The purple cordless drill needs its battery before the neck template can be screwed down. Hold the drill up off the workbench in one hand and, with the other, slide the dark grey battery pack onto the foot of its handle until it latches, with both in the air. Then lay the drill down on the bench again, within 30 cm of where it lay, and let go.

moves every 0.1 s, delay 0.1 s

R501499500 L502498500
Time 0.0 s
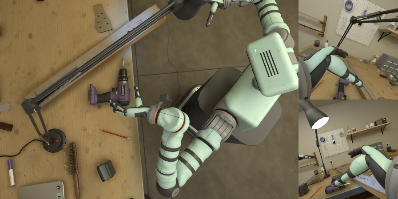C581 R555696366443524422421459545081t513490603i518589604m503590605e650740419 L482680281451537579586506551081t513510603i518411604m503411605e523709199

R502495499e502493500 L502495499
R503487498e507480500 L503487498e503488497
R503479498501500501500e510469499 L504478498501500501500e506477496
R503474499e510466498 L504474498e507471496
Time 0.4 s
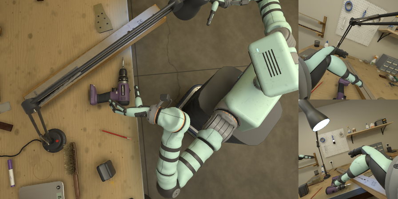C581 R555692365443524422421459545081t513490603i518589604m503590605e651736420 L482676281450537579586506551081t513510603i518411604m503411605e524707199

R502475499500500500500e508467497 L502476499e506471496
R500480500e508471497 L500479501e505472497
R499487502e508478497 L499487502499500499500e504478497
R499495502499500499500e505488499 L498495502
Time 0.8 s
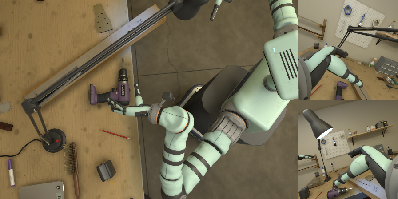C581 R556682365443524422421458545081t513490603i518589604m503590605e655721419 L483666281450536579586506551081t513510603i518411604m503411605e526694197

hold
hold
hold
R502498500
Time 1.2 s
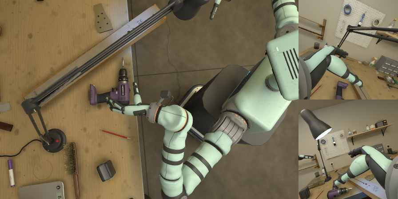C581 R555682366443524421421459545081t513490603i518589604m503590605e656718418 L482666281451537579586506551081t513510603i518411604m503411605e527692196

L502498497500499501500
R502498499 L497501488502496503500
L491505478505492505500
L484509466508487507500
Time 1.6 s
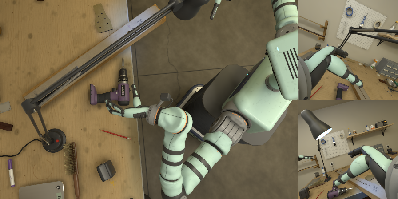C581 R556682366443524421421459545081t513490603i518589604m503590605e656718418 L480667278446534577583507555081t513510603i518411604m503411605e527694196

L478511456510482509500
L476514451510479510500
L477517450510478510500e506557508
L480522451510477507500e501568523
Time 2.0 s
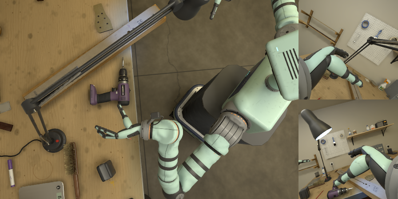C581 R555682366443524421421459545081t513490603i518589604m503590605e656718418 L470672258424515563565508576081t513510603i518411604m503410605e529714194

L482528453509475504500e500568535
L485533456508474500500e501562543
L489537458507474497500e503555548
L494541462506474493500e504547553
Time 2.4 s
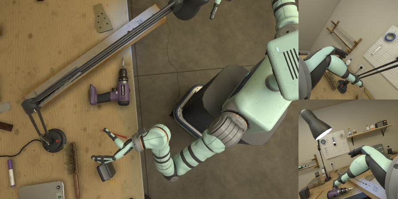C581 R555682366443524421421459545081t513490603i518589604m503590605e656718418 L461686236406505533533499594081t513510603i518411604m503410605e530743207

L498545465505474489500e504540556
L502548470504475486500e506531553
L506550475503477483500e508523545
L511551481502479480500e509516534
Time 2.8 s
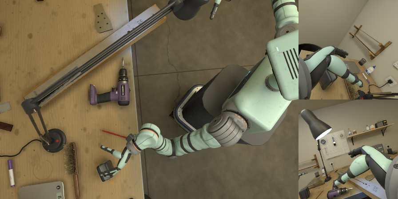C581 R555682366443524421421459545081t513490603i518589604m503590605e656718418 L461707221402521498495490599081t513510603i518411604m503410605e533760229

L514552484501480478500e510513525
L515552486501482478500e510512524
L514551489501484479500e511511526
L507549491500488483500
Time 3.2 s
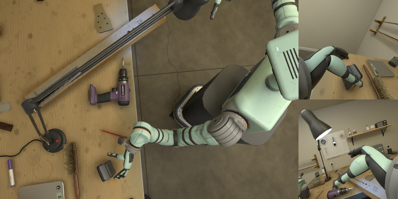C581 R555682366443524421421459545081t513490603i518589604m503590605e656718418 L467732213418551473465495594081t513510603i518411604m503410605e538767241

L501544493500493489500
L498535494501497495500
L496525496
L498513498e505502494
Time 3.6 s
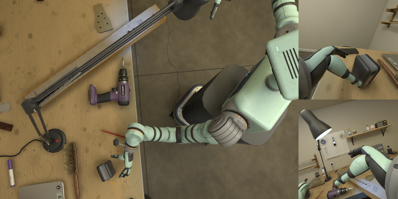C581 R555682366443524421421459545081t513490603i518589604m503590605e656718418 L467750210429561466456500590081t513510603i518411604m503410605e544771245

L500503499500500500500e502500495
hold
hold
hold
hold
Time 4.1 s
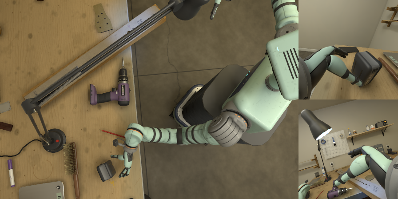C581 R555682366443524421421459545081t513490603i518589604m503590605e656718418 L467752210429562465456500590081t513510603i518411604m503410605e546772243

L501497499
L501496499
hold
hold
hold
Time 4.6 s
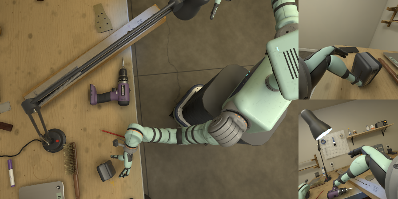C581 R555682366443524421421459545081t513490603i518589604m503590605e656718418 L467752210429562465456500590081t513510603i518411604m503410605e546771244

L495508497e501501502
L488517494t500499500i500501500e501501502
L484520493499500500500m500501500
L483519492
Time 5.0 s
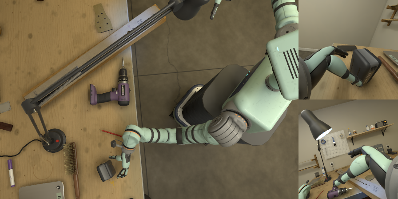C581 R555682366443524421421459545081t513490603i518589604m503590605e656718418 L463757208429561465456500590081t513510603i518412604m503410605e546772244

L484516491
L488512492
L494506496
Le498500504
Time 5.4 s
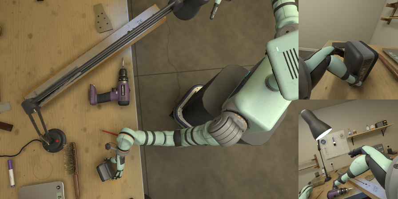C581 R555682366443524421421459545081t513490603i518589604m503590605e656718418 L457764205429561465456501590081t513510603i518411604m503411605e544770241

L500499500
Lt500495502i500505502m500503500
Lm500508500
Lt500488502i500509502m500503500
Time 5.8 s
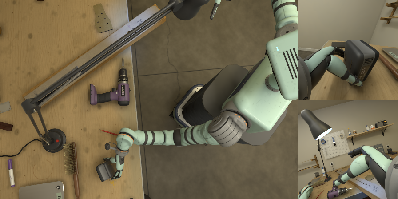C581 R555682366443524421421459545081t513490603i518589604m503590605e656718418 L456764205429561465456501590081t513510603i518411604m503413605e544770242

Lt501467502i499523503m500507501
Lt502448496i499535501m500512500
Lt503445491i499537499m500515500
Li499536499
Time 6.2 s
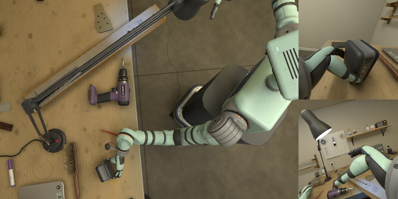C581 R555682366443524421421459545081t513490603i518589604m503590605e656718418 L456764205429561465456501590072t513502605i518417605m503418606e544770242

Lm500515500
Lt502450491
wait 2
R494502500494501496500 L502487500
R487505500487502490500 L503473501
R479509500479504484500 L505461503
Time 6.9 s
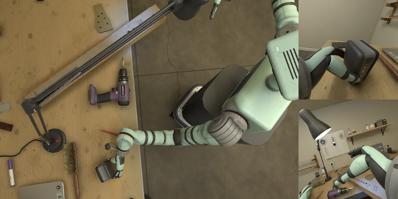C581 R554683366443522421420463547081t513490603i518589604m503590605e655719418 L456762205429561465456500590071t511501605i517417605m503418606e543770242

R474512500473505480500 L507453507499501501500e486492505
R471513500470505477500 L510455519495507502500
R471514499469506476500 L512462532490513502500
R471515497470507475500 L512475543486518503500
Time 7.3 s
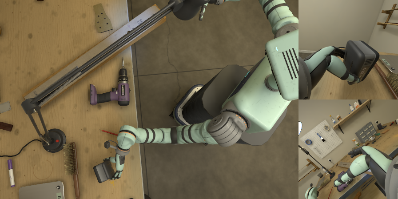C581 R542688366443508418419508557081t513490603i518589604m503590605e642723416 L459745209427560467460503592071t510501605i518417605m503418606e539768245

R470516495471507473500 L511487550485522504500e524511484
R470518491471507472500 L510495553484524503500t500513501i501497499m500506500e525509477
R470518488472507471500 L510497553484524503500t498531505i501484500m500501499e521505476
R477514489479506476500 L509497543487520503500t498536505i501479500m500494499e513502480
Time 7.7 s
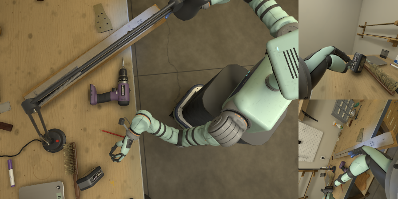C581 R528695364436496424439563548081t513490603i518589604m503590605e626723412 L463737231416550479489523597006t514459600i517448605m503433606e547772239

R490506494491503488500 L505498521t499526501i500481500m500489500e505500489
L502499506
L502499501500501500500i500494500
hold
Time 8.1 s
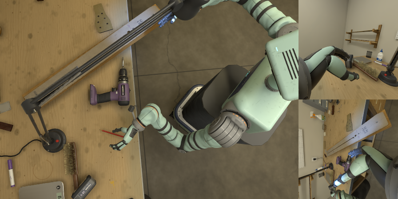C581 R522699361431496428457583537081t513490603i518589604m503590605e618721410 L465737242412546488505534594058t512496605i518424605m503424606e551772234

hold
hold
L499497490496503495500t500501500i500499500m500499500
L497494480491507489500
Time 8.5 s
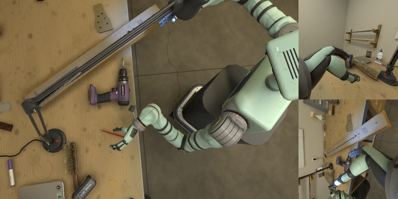C581 R522699361431497428457582537081t513490603i518589604m503590605e618721410 L465737242412546488505534594063t512499604i518423605m503423606e551772234

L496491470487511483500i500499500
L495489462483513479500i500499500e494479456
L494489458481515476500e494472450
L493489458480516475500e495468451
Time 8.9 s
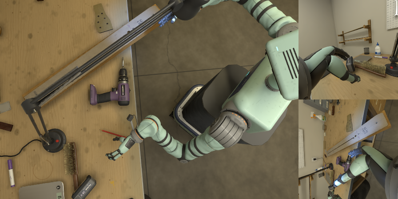C581 R522699361431497428457582537081t513490603i518589604m503590605e618721410 L463735230424564490529547583065t512499604i518422605m503422606e549766219

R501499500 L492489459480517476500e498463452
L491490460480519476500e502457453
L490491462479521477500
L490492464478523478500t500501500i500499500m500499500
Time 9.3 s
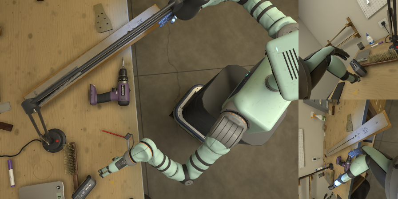C581 R522699361431497428457582537081t513490603i518589604m503590605e618721410 L459732211449584484567551555065t512499604i518422605m503422606e549750198

L488494466478525480500
L486497470478528482500t501502500i500498500m500498500
L483500476478530486500
L480502482478531490500t500502500i500498500m500497500
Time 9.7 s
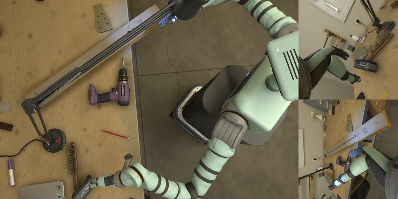C581 R522699361431497428457582537081t513490603i518589604m503590605e619721410 L454730196468590469593536507067t512501604i518421605m503421606e551730184

L478506491477532495500t500502500
L477511497479532499500t500502500i500498500m500497500
L478523498483527501500t500503500i500498500
L481533497488521502500t500502500e492513508
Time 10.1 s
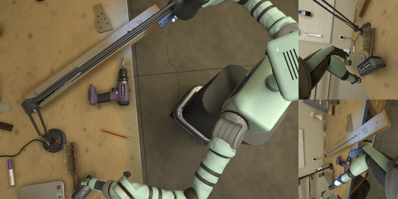C581 R522699361431497428457582537081t513490603i518589604m503590605e619721410 L443732191458581458586520454072t513503604i518418605m503418606e549722182

L488533497493512501500e495516508
L495526498
L500514499
hold
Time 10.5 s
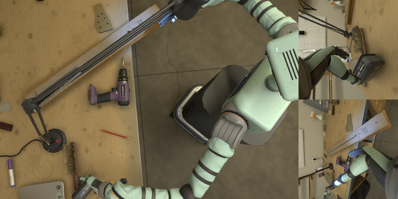C581 R522699361431497428457582537081t513490603i518589604m503590605e619721410 L437746189449575458575514435075t513505604i518417605m503417606e547727185

L502499500
hold
hold
hold
L497509497500500501500t500496501i500501501
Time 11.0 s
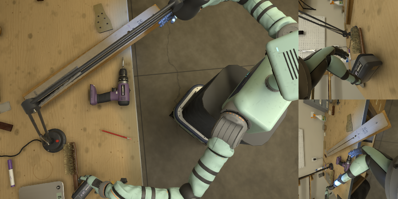C581 R522699361431497428457582537081t513490603i518589604m503590605e619721410 L437747189449575458575514435075t513505604i518417605m503417606e547727185

L493519493501500502500t500488502i500507501m500503500
L490522491t500497501i500503500m500499500
L488521490t500486501i500509501m500504500
L489518491t500504499i500497499m500502500
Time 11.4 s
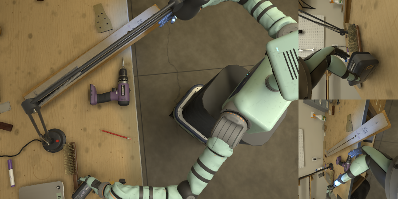C581 R522699361431497428457582537081t513490603i518589604m503590605e619721410 L433754186448575458575516436065t513498606i518422606m503418606e545731188

L491514492t500501500i500499500m500501500
L496507495t501484499i499512500m500507500
Lt500503499i500499499m500501500
Lt500496500i500502500m500503500
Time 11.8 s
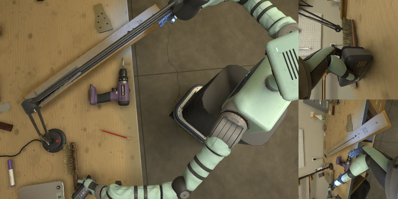C581 R522699361431497428457582537081t513490603i518589604m503590605e619721410 L429761183448575459575516436061t513496606i518423606m503421606e541732191

Lt501480498i500511500m500507499
Lt503458491i499527498m500514498
Lt504458488i499528496m500514498
Lt505457483i500529493m500515497
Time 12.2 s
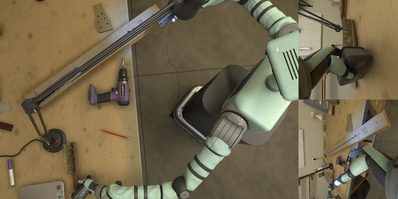C581 R522699361431497428457582537081t513490603i518589604m503590605e619721410 L429761183448575458575516436048t512489606i517429607m503428605e541732191

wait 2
Lt505459485i499527494m500513498
Lt504465489i499522496m500510498
Lt503473494i499517498m500508499
L502497501t502481497i499511499m500505500
Lt502490499i499505500m500501500
Lt501496500i500501500m500499500
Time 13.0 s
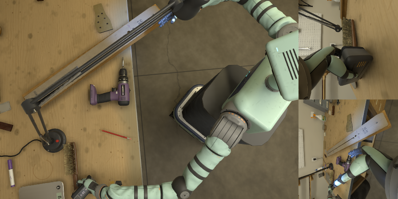C581 R522699361431497428457582537081t513490603i518589604m503590605e619721410 L429761183448575458575516436048t512489605i518430606m503429605e541732191

Li500502500
Lt502483497i500510499m500504499
Lt503466491i499521497m500510498
R500499499 L502491501t504456484i499528494m500514497
R497500498502498501500 L503479502
R493500496504497501500 L505466503t504453479i500534490m501520496
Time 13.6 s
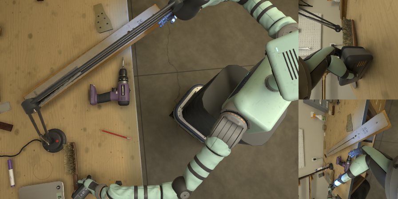C581 R521699360431497428457582537081t513490603i518589604m503590605e618721410 L429761183448575458575516436047t513489605i517429606m503429605e541732191

R491500495504497501500 L507455505500501501500t504456482i500532491m501519496
R488501493505496502500 L509451513498504502500t503462486i499527493m501516497
R485501492507495502500 L514455524495510504500t502469491i498521496m500513498
R482502491508494502500 L518466536492516507500t500477495i499515498m499509499
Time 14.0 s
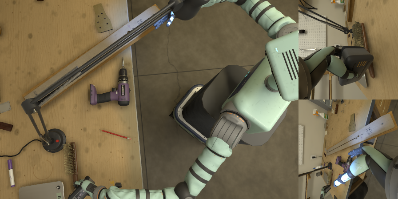C581 R516700358435500424453579540081t513490603i518589604m503590605e614720408 L431744186446573459573516433046t514489605i518431606m504430605e543724186

R479503489508494503500 L520479546490520510500t499485498i499509499m499506500
R478503488509493503500 L522487551490523511500t499488499i499506500m500504500
R478503488509493503500 L522490552489525511500t499491499i499505499e511515500
R478502488509493503500 L522491553488525511500t498491499m500503499e508512501
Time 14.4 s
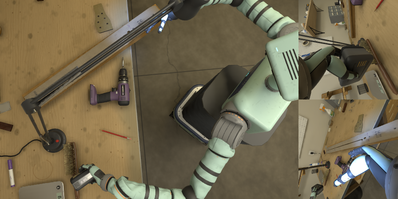C581 R507702353443508418446572545081t513490603i518589604m503590605e606716404 L438734205427560468549513414048t514491605i518431605m503430606e550726183

R477502488509493503500 L522491553489525511500t499482498i500509499m500505499e504508501
R478502489509494503500 L523490552489525511500t500470494i500517498m500510498
R479503489509494503500 L522490552489525511500t502456485i499527494m500515496
R480502489509494503500 L521489553489525511500t502455483i499529493m500517496
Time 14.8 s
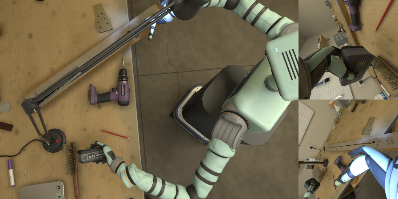C581 R496705347452518414438563547081t513490603i518589604m503590605e597712397 L447730228410543489513501401048t514491605i518430605m504430605e552730183

R482501490507495502500 L521489552488525511500
R485501491506496502500 L521490552488525511500t501460487i499526494m500515497
R488500493506496502500 L521490552489525511500t500467490i499522496m500513497
R491500495504497501500 L520489553489526511500t499474494i499517498m500510498
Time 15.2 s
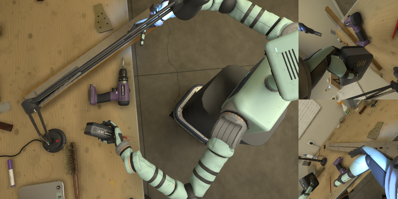C581 R487706343459526413432555549081t513490603i518589604m503590605e590707389 L455727252406528517478483404046t514490605i518431605m504430605e548729185

R494500496503498501500 L520489552489525511500t498482497i500512499m500508499
R498499497502499501500 L520488552489525512500t497487498i500509499m500506499
R501498499 L520488552489525512500t497490499i500507500m500505500
L520488552489525511500t497492499i500505500m500504499
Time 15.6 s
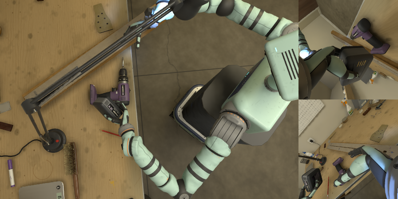C581 R484707341462530413429552549081t513490603i518589604m503590605e587705385 L463723276414519547449461423048t514491605i518430605m504430605e538726190

L519488552488525511500t498485498i500508499m500506499
L518488551489524511500t499474495i499516498m500510498
L518488549490523510500t502460487i499526494m500515496
L516489541491520509500t504453482i499531492m500519495
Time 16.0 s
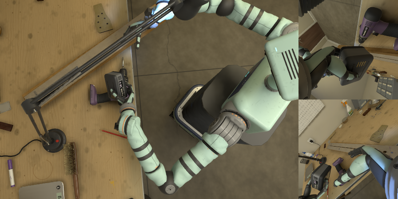C581 R484707341462530413430552549081t513490603i518589604m503590605e587705385 L471719299433517572434441453048t512491604i518430605m504430605e523718200

L512491530493515507500t504455483i499530492m500518495
L508493518496510504500t503459486i498528494m500517496
L504495507499504502500t502465490i498523496m500515497
Lt502473493i499518497m500512497
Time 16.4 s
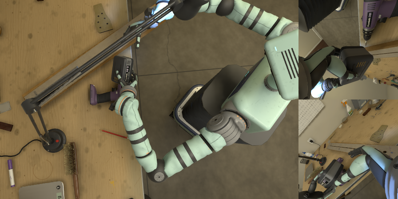C581 R484707341462530413430552549081t513490603i518589604m503590605e587705385 L476717314449520584432430476046t512489605i519431605m504430605e514714211

Lt501481497i499513499m500509499
Lt500486498i499509499m500507499
Lt500489499i499507500m500506499
Lt499491499i500506500m500505499
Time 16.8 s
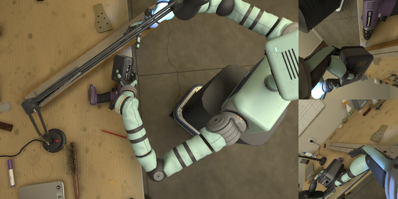C581 R484707341462530413430552549081t513490603i518589604m503590605e587705385 L476716314450520584433430476048t513490605i518430605m504430605e514714212

R503497501 Lt500485498i500509499m500507498
R504496501 Lt501474495i499516498m500511498
R504497500 Lt503461487i499526494m500516496
Lt504454482i499531492m500518495
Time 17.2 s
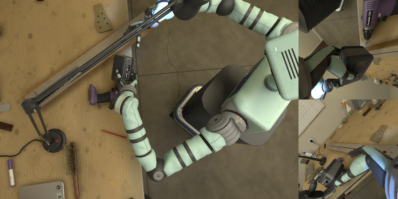C581 R484707341462530413430552549081t513490603i518589604m503590605e587705385 L476716314450520584433430476048t513490604i518430605m504430605e514714212

Lt504455483i499530492
Lt503460486i499528493m500517496
R499502493498499500500 Lt502466491i499523496m500515497
R495507483496498500500 Lt501474494i499518497m500512498
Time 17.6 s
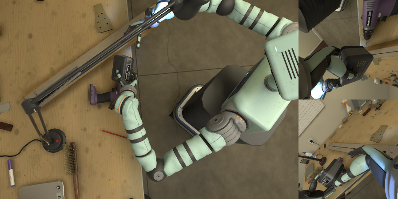C581 R484707341462530413430552549081t513490603i518589604m503590605e587705386 L476716314450520584433430476046t513489605i518430605m504430605e514714212

R492510475495497500500 L502497500t500481497i499513499m499509499
R490511472496498499500 Lt500486498i499510499m499508499
R491509474497499500500t500504501i500498501m500499500 Lt499490499i499507500m499506499
R494506477t500510503i500494502m500496501 Lt499491499i499506500
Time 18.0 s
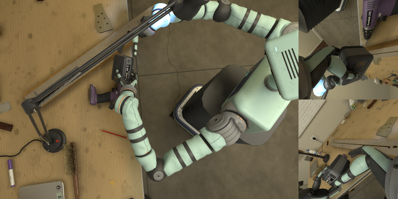C581 R480711331465525410429555543081t513490603i518589604m503590605e583707378 L476716314450520584433430476048t513490605i518430605m504429605e514714212

R497503485500500500500t500505501i500497501m500498500 Lt500484498i499510499m500507499
R501500493t500498500i500501500m500499500 Lt500472494i499518497m500511497
Rt499500500i500499500 Lt500458486i499528494m500516496
Rt499501500i500499500m500495499 Lt501452481i499532491m500518495
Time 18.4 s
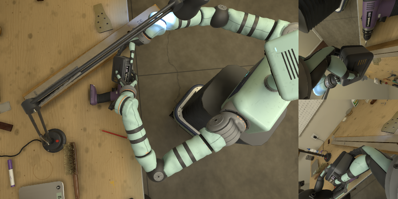C581 R477714325466524409428556542081t513492604i518589604m503587606e581707373 L476717313450520584433430476048t516490605i518430605m504430605e514714212

R502499499i500499500m500490500 Lt501454482i499531492
Rt500524503i499485504m500494501 Lt500458485i499528493m500516496
Rt502544500i499472504m500491501 Lt498465489i499524495m500514497
Rt503556492i499462501m500486500 Lt497472493i500519497m500511498
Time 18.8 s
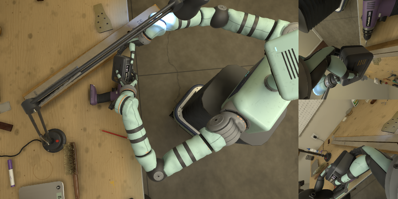C581 R477714325466524409428556542079t513493604i518588605m503582605e581708372 L476716314450520584433430476046t515489605i518430605m504430605e514714212

Rt503553492i499461501m500485499 Lt496480497i500513499m500508499
Rm500484499 Lt495486498i500510499m500507499
Rm500483499 Lt495489498i499507499m500506499
Lt495491499i499506500m500505500
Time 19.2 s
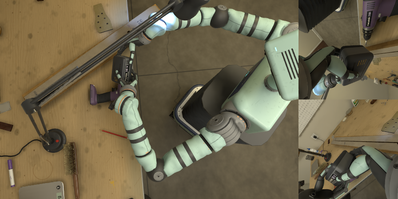C581 R477714325466524409428556542072t513499605i518585605m503582606e581708372 L476717314449520584433430476048t515491605i518430605m504430605e514714212

Lt495484498i499509500m500506499
Lt497476495i499515498m500509498
L503498501t498488499i500507499m500505499
Lt500501500i500500499m499500500
Lt500502500i500499500m500499500
Lt499502500i500498500m500498500
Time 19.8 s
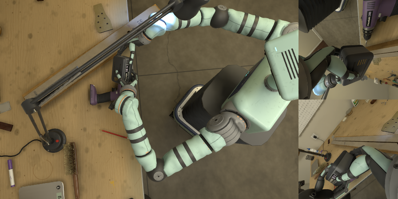C581 R477714325466524409428556542072t513500605i518585605m503582606e581708372 L476717314450519584433430476050t515492605i518429605m504429605e514714212

Lt499502500i500498500m500498500
Lt500504500i500497500m500497500
Lt499509500i499491500m500492500
Lt499509500i499490500m499492500
Li499491500
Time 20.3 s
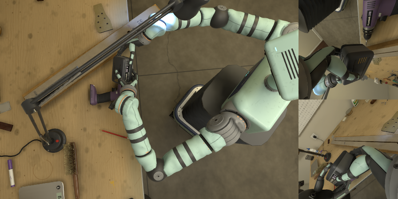C581 R477714324466524409428556542072t513500605i518585605m503583606e581708372 L476716314450519584433430476059t515496605i518423605m504425605e514714212

Lt499503500
R508495502498500497500 L506496493
R516491506496501492500e504498508 L512494482t499500500i500501500
R526486511493502485500 L517496474500498499500i500502500
